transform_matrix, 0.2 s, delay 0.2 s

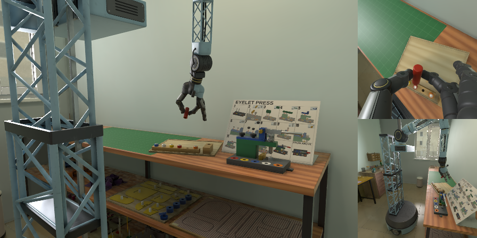R 651 100 210, 18 46 -87, 66 -71 -24, 13, tips 0 -20 175, 30 96 176, 0 17 177, -30 100 175. Base. Camera -396 -732 332, 76 64 -12, 65 -76 -1
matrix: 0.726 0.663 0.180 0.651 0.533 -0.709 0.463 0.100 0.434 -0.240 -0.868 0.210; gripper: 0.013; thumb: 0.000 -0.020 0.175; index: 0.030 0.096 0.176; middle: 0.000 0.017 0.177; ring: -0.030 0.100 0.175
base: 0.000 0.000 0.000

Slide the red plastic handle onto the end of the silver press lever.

matrix: 0.852 0.517 0.088 0.653 0.448 -0.805 0.388 0.065 0.271 -0.292 -0.917 0.237; gripper: 0.000; thumb: 0.000 0.009 0.160; index: 0.030 0.094 0.177; middle: 0.000 -0.028 0.150; ring: -0.030 0.096 0.176
